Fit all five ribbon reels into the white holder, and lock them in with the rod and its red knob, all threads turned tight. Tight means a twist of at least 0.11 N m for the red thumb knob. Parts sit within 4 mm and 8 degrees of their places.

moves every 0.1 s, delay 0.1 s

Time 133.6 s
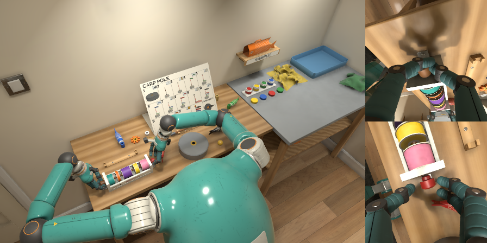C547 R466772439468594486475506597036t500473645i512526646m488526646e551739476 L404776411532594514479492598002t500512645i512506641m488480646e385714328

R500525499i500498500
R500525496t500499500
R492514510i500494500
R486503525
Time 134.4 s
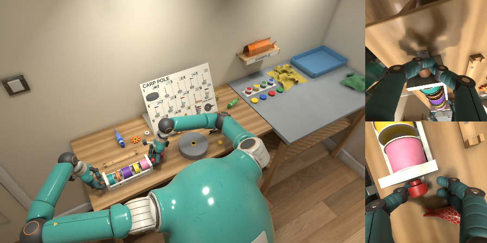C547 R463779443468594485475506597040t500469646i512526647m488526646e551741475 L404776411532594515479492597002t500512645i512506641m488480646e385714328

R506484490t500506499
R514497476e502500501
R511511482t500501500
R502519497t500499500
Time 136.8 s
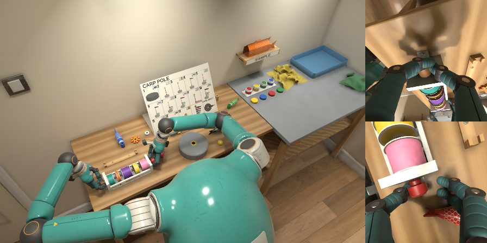C547 R463779443468594485475506597040t500469646i512526647m488526646e550741476 L404776411532594515479492597002t500512645i512507641m488480646e385714328

R506484490t500506499
R514497475
R510511482t500501500
R502519498e504507497
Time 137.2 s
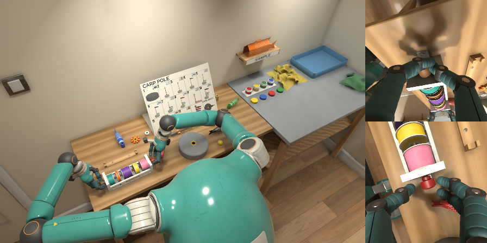C547 R465772438468594486475506597036t500473645i512527646m488526646e550739476 L404776411532594515479492598002t500512645i512507641m488480646e385714328

R500524499t500499500i500498500e504509497
R500525496
R492515509i500494499 Lt500479490i500505497m500525489
R485502525i500497499 Lt500478489i500506497m500526489
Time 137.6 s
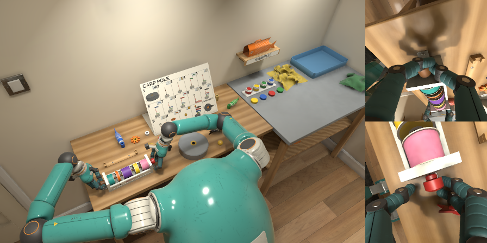C547 R466781437468594486475506597038t500473645i512529647m488526646e552743475 L404776411532594514479492598002t500512645i512507641m488480646e385714328

R491490519i500499500 Lt500477488i500507496m500527488
R501481504
R501475501
R499475503t500505499
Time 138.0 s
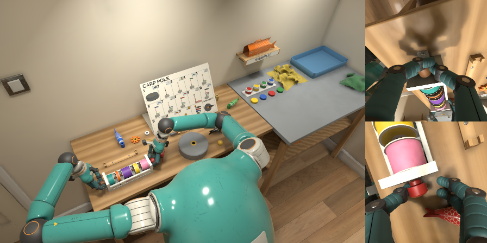C547 R463779443468594485475506597040t500469646i512526646m488526646e550741476 L404776411532594515479492597002t500512645i512507641m488480646e385714328

R506485490
R514497475t500505499
R511510482t500501500
R502519497t500499500
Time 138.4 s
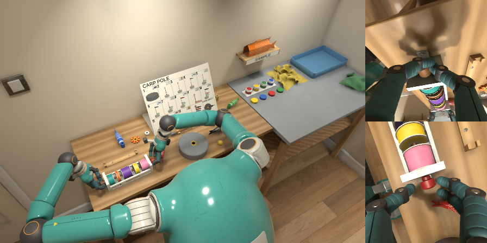C547 R465772438468594486475506597036t500473645i512526646m488526646e550739476 L404776411532594515479492598002t500512645i512507641m488480646e385714328

R500526499i500499500
R501524495i500496500e503509496
R499508500
R496493509i500495499
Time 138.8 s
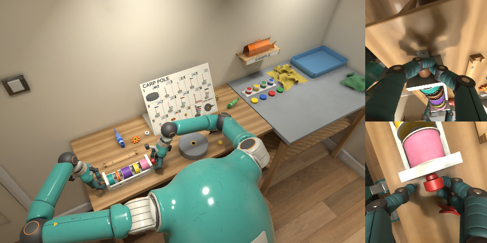C547 R466781437468594486475506597038t500473645i512529647m488526646e552743475 L404776411532594514479492598002t500512645i512507641m488480646e385714328

R496488510
R497489507i500499499
R499493503i500501500
hold
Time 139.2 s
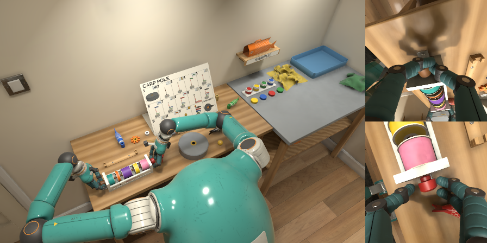C547 R464777440468594486475506597036t500472645i512525646m488526646e551740476 L404776411532594515479492598002t500512645i512507641m488480646e385714328

hold
hold
R497506505
R494512509500500499500
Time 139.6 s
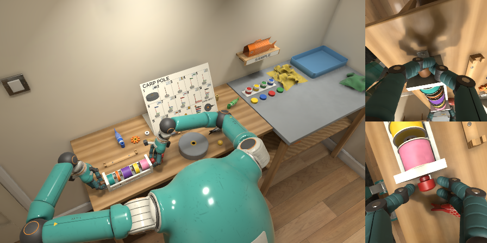C547 R464777440468594486475506597037t500472645i512526646m488526646e551740476 L404776411532594515479492597002t500512645i512507641m488480646e385714328

R493513510
R494509508
R499497503t500503500
R503484499t500505500
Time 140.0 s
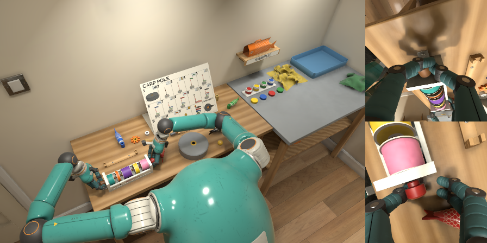C547 R462781444469594485475507597041t500468646i512526646m488526646e550741475 L404776411532594515479492597002t500512645i512507641m488480646e385714328

R501476501t500506500
R499475503t500507499
R506483490t500509498
R514496476
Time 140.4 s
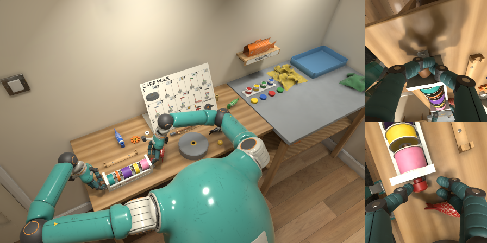C547 R463773443469594486475506597038t500471646i512526646m488526646e549738476 L404776411532594515479492597002t500512645i512507641m488480646e385714328

R510510482t500501499
R501519497t500498500
R499524499500500500500t500497501
R500524496
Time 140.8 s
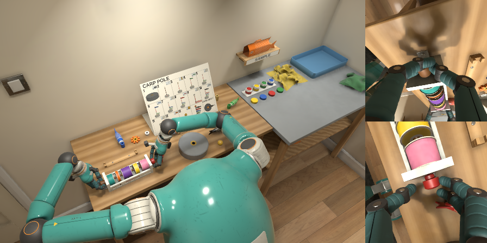C547 R465777438468594486476506597037t500474645i512529647m488526646e550740476 L404776411532594514479492598002t500512645i512507641m488480646e385714328

R493514509i500496500e499502499
R486503525
R491490519i500499500
R500481504
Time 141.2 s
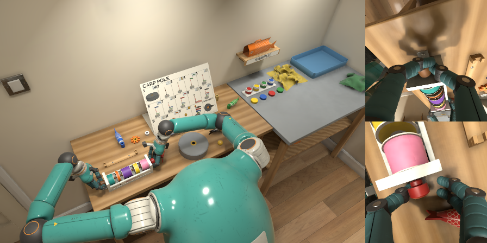C547 R462782443469594486475506597038t500471646i512526647m488526646e551742475 L404776411532594515479492598001t500512645i512507641m488480646e385714328

R501475501
R499475503t500505499
R506484490t500507498
R514496476t500506498
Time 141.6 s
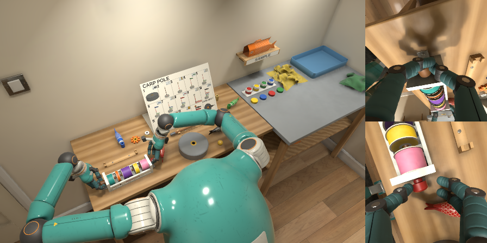C547 R462772443468594486475506597038t500471646i512526647m488526646e549737477 L404776411532594515479492597001t500512645i512507641m488480646e385714328

R510510482t500501500
R501520497
R500525499t500499501
R500524496t500499500
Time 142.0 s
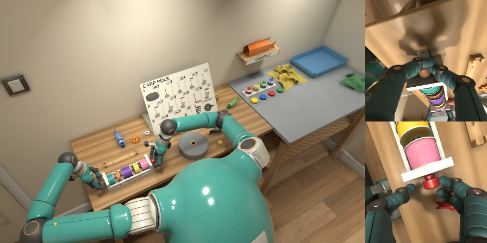C547 R465777438468594487476505597038t500473645i512530647m488526646e550740476 L404776411532594514479492598001t500512645i512507641m488480646e385714328

R492513509
R485502525e496493502
R491490519e496488504
R501482504e498488504
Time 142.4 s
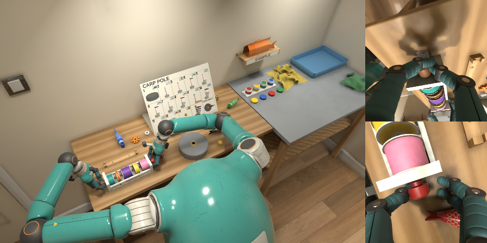C547 R462782443469594486475506597039t500470646i512527647m488526646e550742475 L404776411532594515479492598001t500512645i512507641m488480646e385714328

R501475501
R499475503t500505499
R506484490t500507499
R514497476t500507499
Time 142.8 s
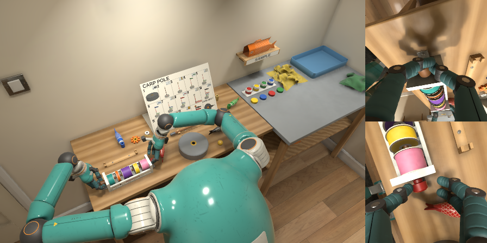C547 R462772443468594486475506597039t500471646i512526647m488526646e549737477 L404776411532594515479492597001t500512645i512507641m488480646e385714328

R511510482t500501500
R502519497
R500524499t500498500
R500524496
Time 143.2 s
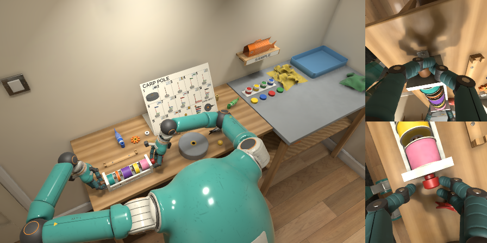C547 R465777438468594487476505597037t500473645i512530647m488526646e551739476 L404776411532594515479492598001t500512645i512507641m488480646e385714328

R492514509i500496499
R485503525
R490490518i500499500
R500481503
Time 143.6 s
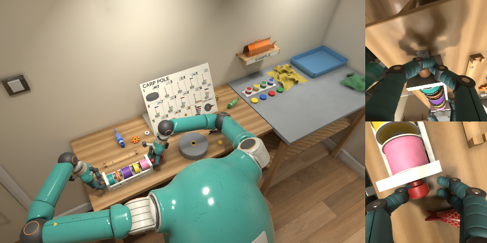C547 R462782443469594486475506597039t500471646i512526646m488526646e550742475 L404776411532594515479492598001t500512645i512507641m488480646e385714328

R501475502
R499475503t500506499e497483506
R506484490t500507499
R515496475t500507499
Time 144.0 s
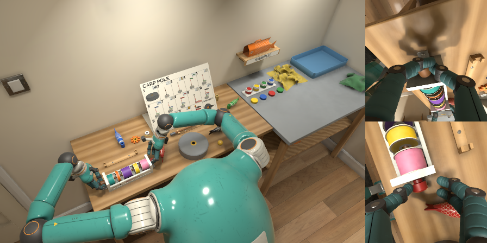C547 R462772443468594487475506597038t500471646i512526647m488526646e549737477 L404776411532594515479492597001t500512645i512507641m488480646e385714328

R511510482t500501500
R502520498t500499500
R499525499
R500525496
